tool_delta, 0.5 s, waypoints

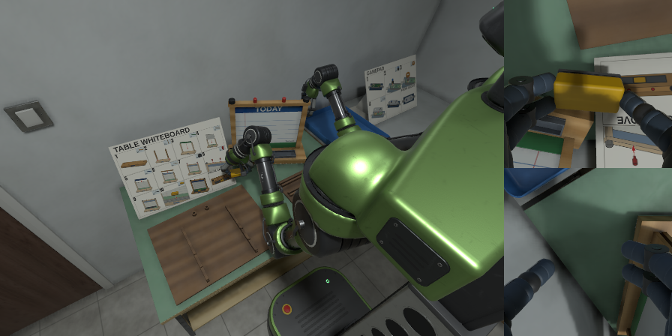R 262 702 1046, -14 99 4, 15 6 -99, 60, tips 0 -39 145, 12 37 146, -12 38 146. L -52 770 700, -3 96 27, -97 4 -25, 55, tips 0 36 145, 12 -36 146, -12 -36 147. Base. Camera 874, 1 73 68, 100 -1 0

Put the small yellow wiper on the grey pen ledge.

R500500500500500500501t500500500i500500500m500500500 L413374526501509517486t500489498i500509498m500510498 B500500500
